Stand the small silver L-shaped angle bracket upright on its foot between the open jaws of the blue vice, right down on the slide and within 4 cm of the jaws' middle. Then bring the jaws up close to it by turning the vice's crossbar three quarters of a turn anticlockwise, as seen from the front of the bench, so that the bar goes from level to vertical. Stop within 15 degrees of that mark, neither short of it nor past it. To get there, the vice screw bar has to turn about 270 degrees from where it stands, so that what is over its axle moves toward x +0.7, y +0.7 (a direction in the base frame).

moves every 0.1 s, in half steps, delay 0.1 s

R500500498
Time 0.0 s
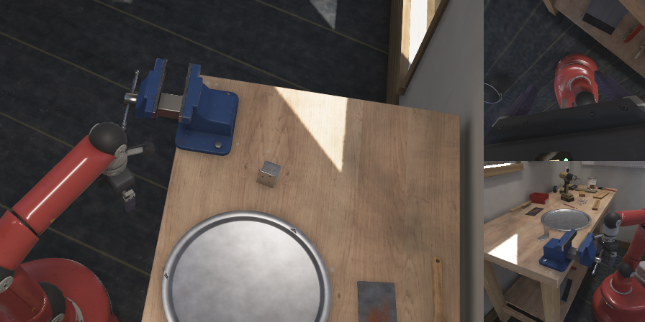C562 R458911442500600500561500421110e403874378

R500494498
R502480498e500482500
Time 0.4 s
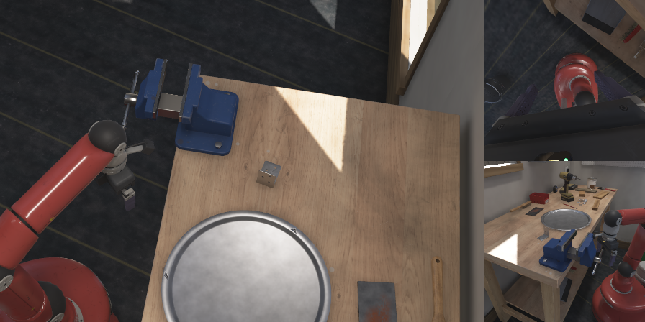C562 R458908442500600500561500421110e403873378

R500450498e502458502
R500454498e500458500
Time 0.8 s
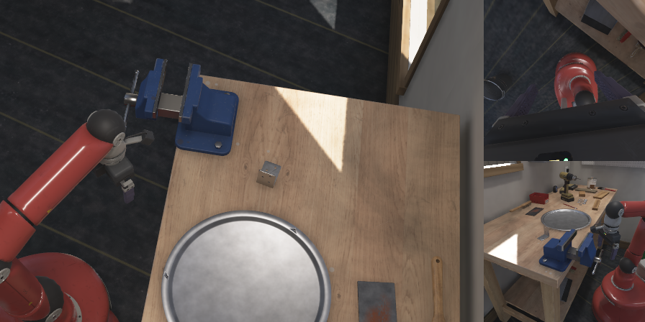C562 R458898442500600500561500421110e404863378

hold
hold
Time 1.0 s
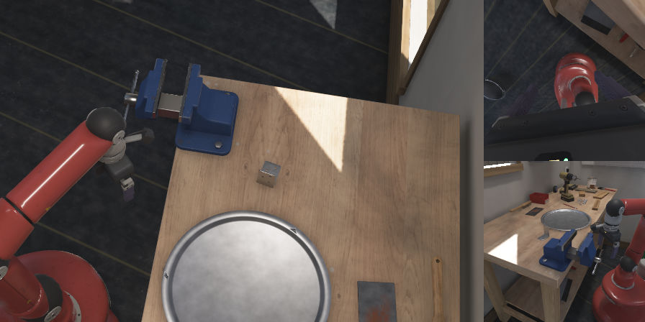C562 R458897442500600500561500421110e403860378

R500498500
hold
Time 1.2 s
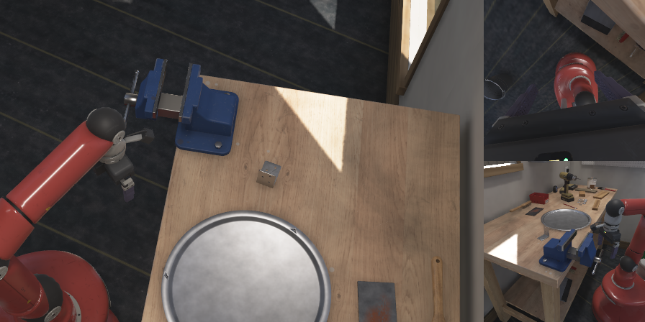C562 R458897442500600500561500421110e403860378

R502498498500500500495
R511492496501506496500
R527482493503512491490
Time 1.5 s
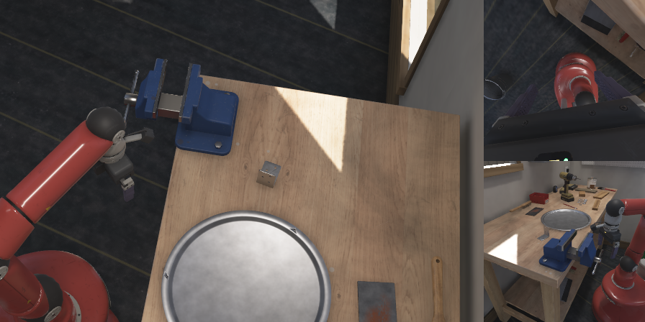C562 R458896442500600500561500421106e404860378

R547472487504520487500
R562464485505526481489
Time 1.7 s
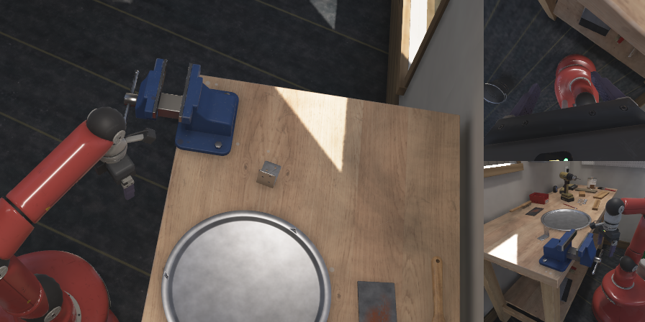C562 R461895441503600500557499418096e404860378

R574458484506528477500
R580454483506528475488
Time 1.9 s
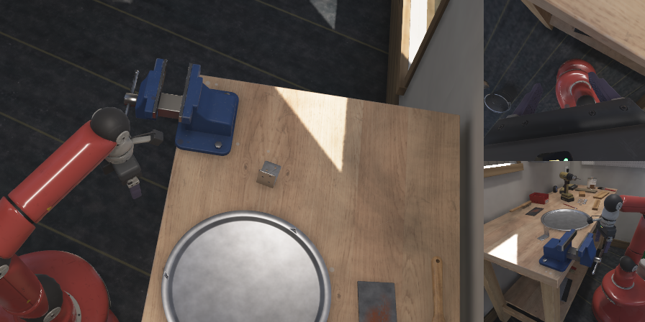C562 R468891440510599502549496413085e404859379

R589454484504526475500
R595454485504526475487
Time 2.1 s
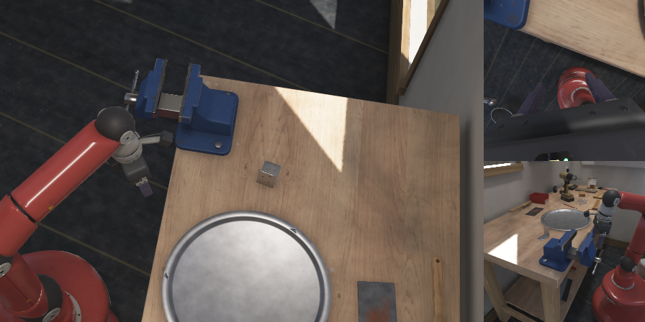C562 R476886438519598502539494408073e406859381

R601456488503526473500
R604458489503524471486
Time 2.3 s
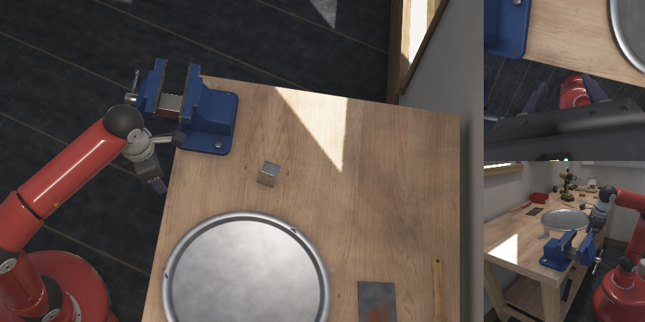C562 R486881437528596501529492405060e409859384

R606462493503524471500
R609466496503524471500
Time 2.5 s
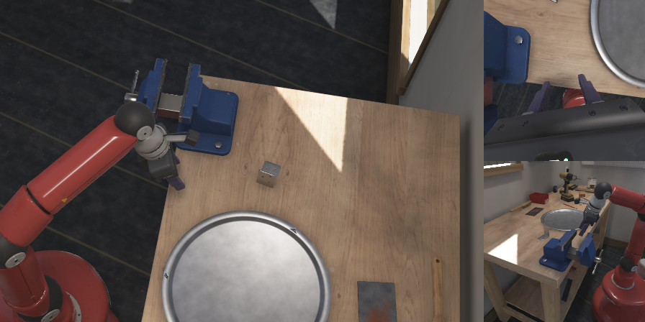C562 R497877436538593499519491402046e413858388

R610474500503522471500
R609480505505522471500
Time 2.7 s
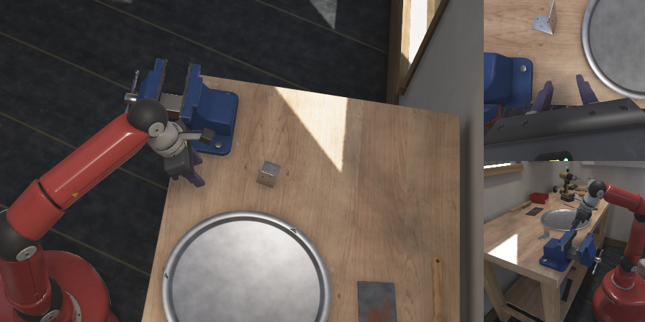C562 R509873436547588496509490401046e418859392

R603488508507522470500
R597496511509524472500
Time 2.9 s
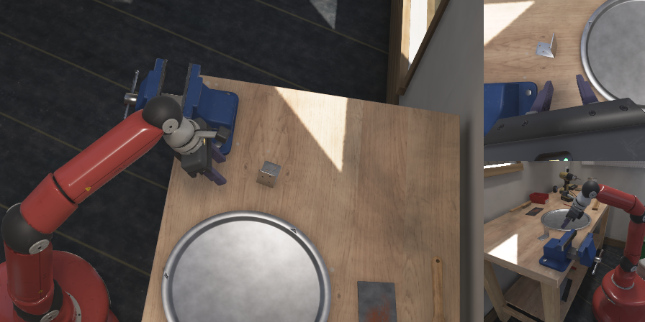C562 R521871436555583493500491400046e424859396

R579500510508520476500
R559504510507514481500
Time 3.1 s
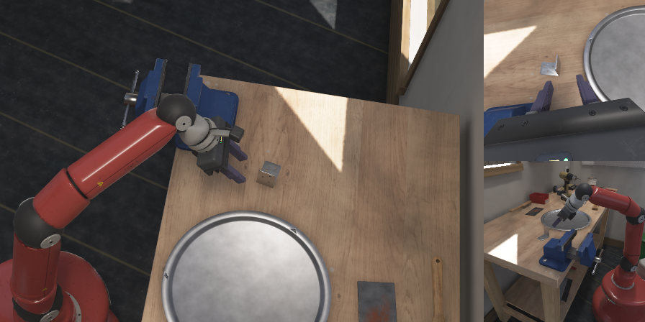C562 R532870437563577490490495401046e429860399

R536502506506510487500
R519502503505506493500
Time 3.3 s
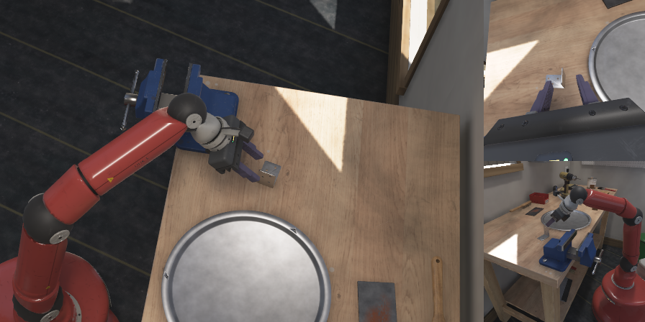C562 R539871439567573488484498401046e432861401

hold
hold
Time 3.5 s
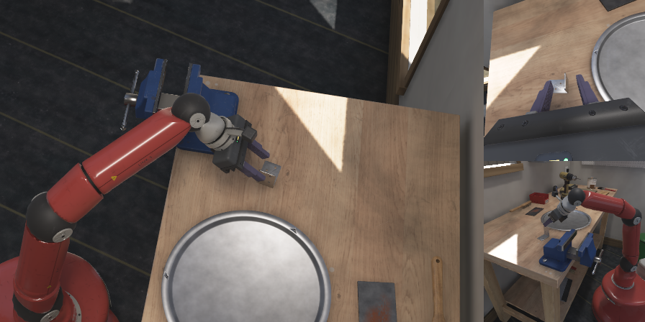C562 R541871439569571487482500402046e433861402

R500498498
hold
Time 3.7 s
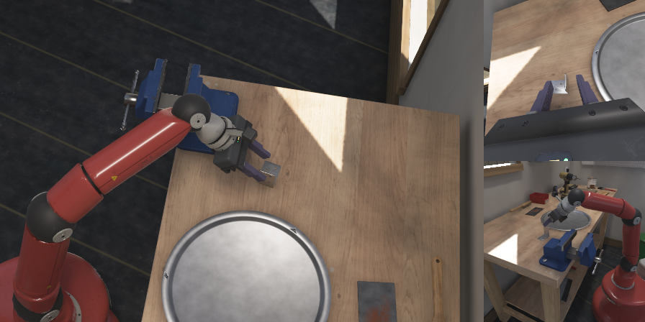C562 R541871439569571487482500402046e433861402

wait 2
R499498496
hold
R499498496
R499498496
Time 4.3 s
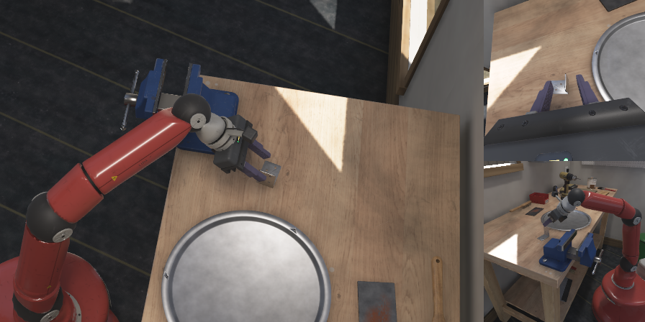C562 R541871439569571487482500402046e433861402

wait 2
R508514497
R517528493500500498500
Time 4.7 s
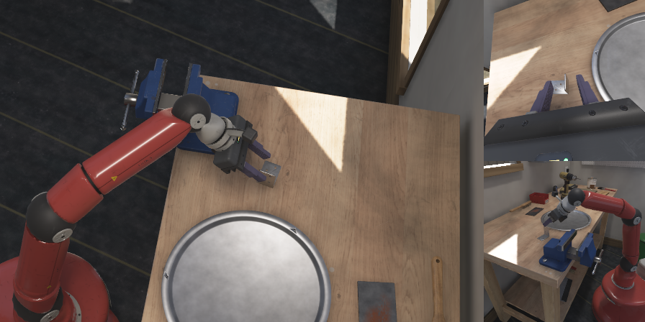C562 R541871439569571487482500402046e433861402

R523536492
R521532492500500500460
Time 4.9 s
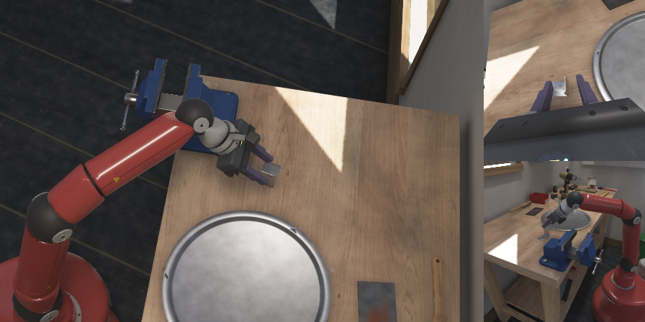C562 R544875438570570487482500402046e433861402

R513524496500500500460
R508514497500500500460
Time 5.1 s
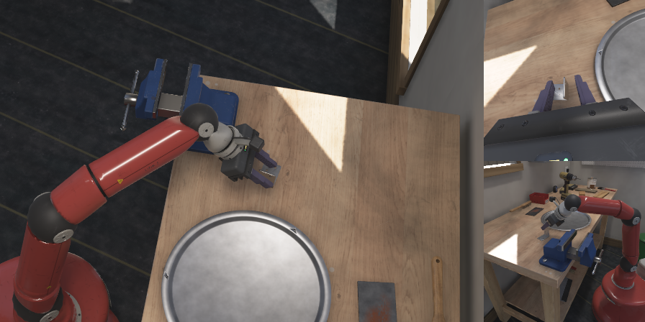C562 R546879438570571487481500402033e434862402

hold
hold
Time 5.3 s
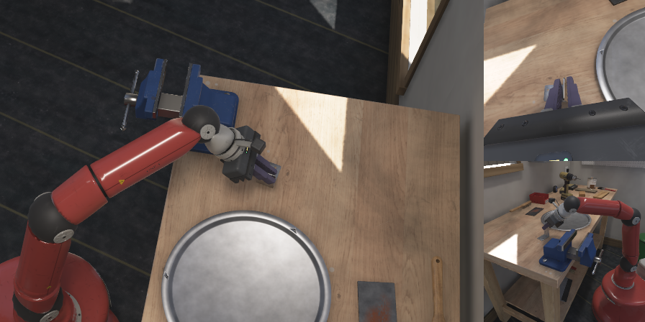C562 R547880438570571487481500402004e434862402

hold
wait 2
R496478499500498498500
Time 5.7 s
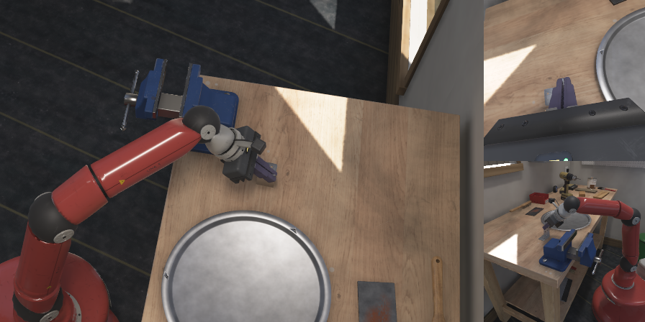C562 R547880438570571487481500402002e434862402

R488454502500496498500
R470430512502492498500
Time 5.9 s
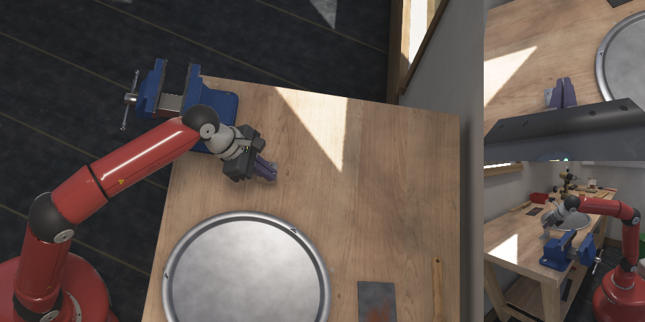C562 R546877438570570487482500402002e434862402

R455420520504488497500
R440418527504488497500
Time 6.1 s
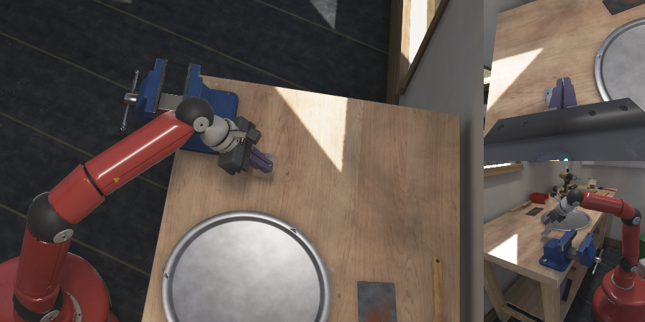C562 R542869440571570490486500401002e433861402

R433424533504490497500
R428430538502492500500
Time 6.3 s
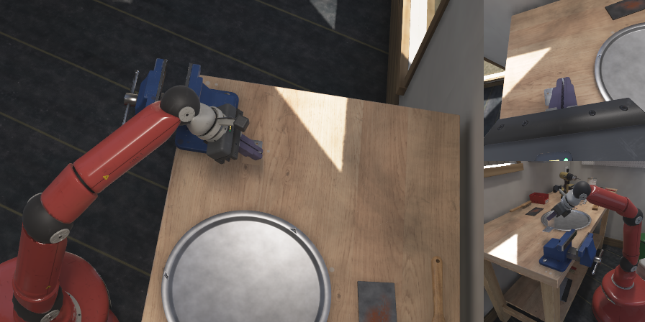C562 R536860443572569494490502400002e431861401

R426436540502494500500
R425444544502498502500
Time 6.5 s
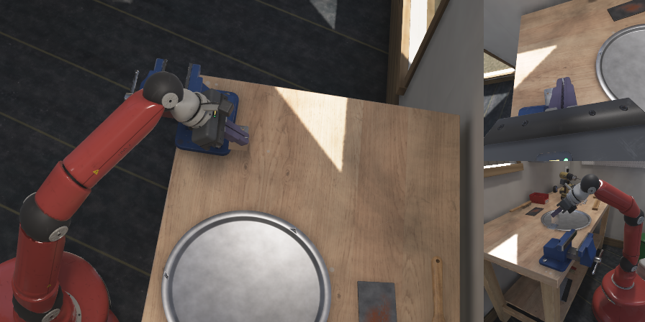C562 R527853448572569497493503400002e430861402

R421448547
R420458551500502502500
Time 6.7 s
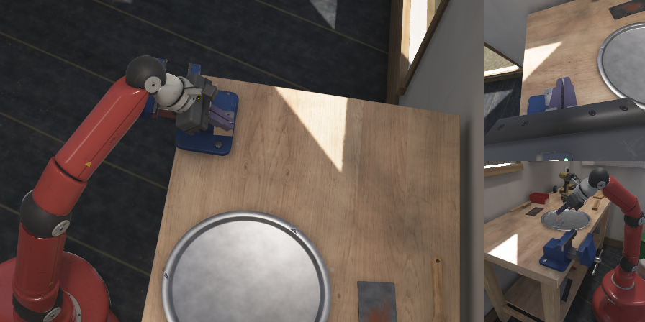C562 R519847453572569498494503400002e430861404

R419470555500504502500
R419486559498506502500
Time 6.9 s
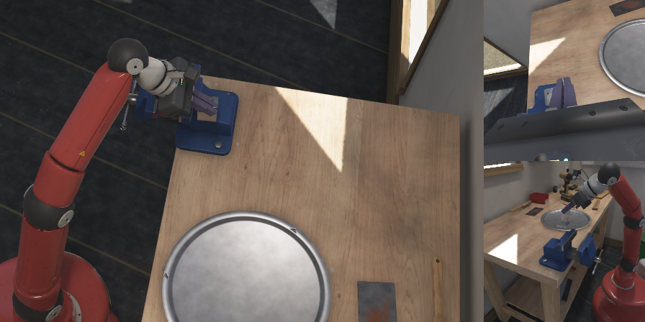C562 R510843459572570498493504400002e431862409

R424500561496508503500
R439512554496508501500
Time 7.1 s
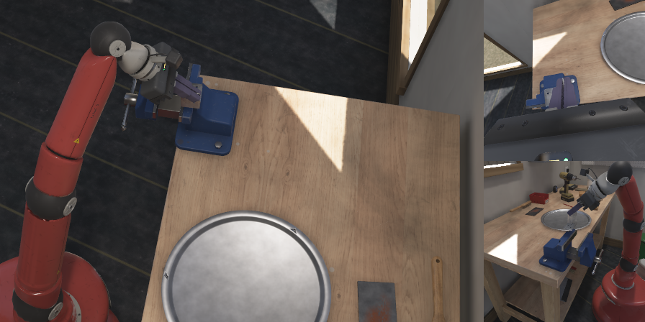C562 R501842466571570495491503400002e431864415

R455518541496506501500
R474514523498504500500
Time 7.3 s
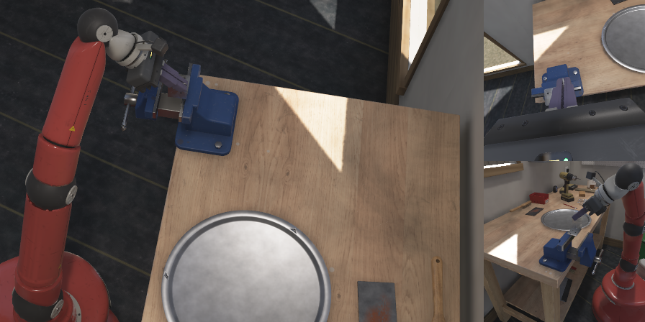C562 R495843472571570492488501401002e430866421

R488510510498502500500
R494504503
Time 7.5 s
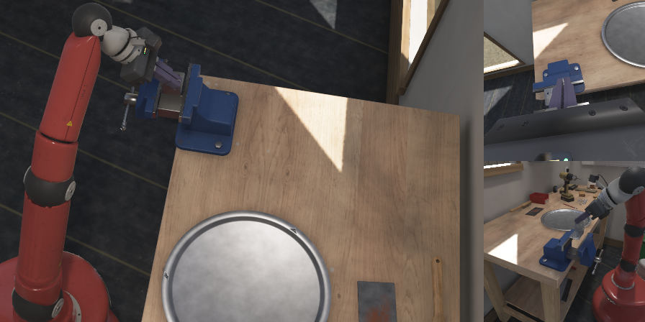C562 R493845474571570491487500401002e429866423

R498500498
hold
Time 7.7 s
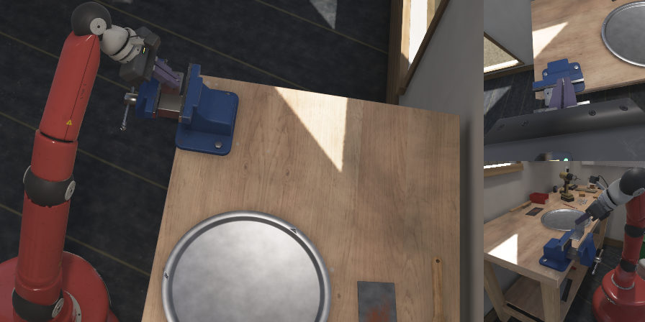C562 R492845474570570490487500401002e429866423

hold
R500516500502500500500
R503536504
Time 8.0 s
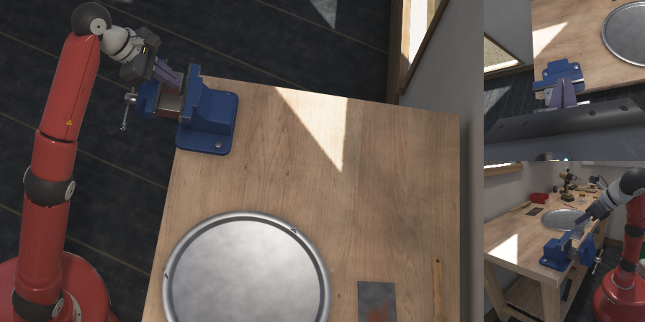C562 R492845474570570490487500401002e429866423

R503546504
R501552506502500502500
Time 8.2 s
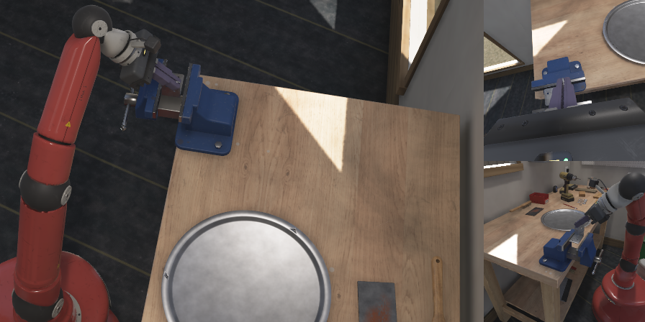C562 R493849475571570490486500401002e427864418

R499550504
R498544502
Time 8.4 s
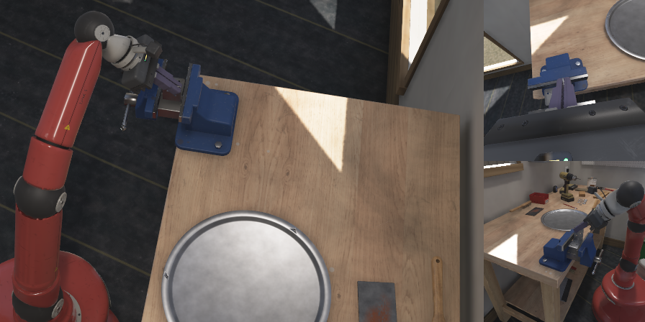C562 R493855476570570491486501401002e425863414

R498534502
R500524500
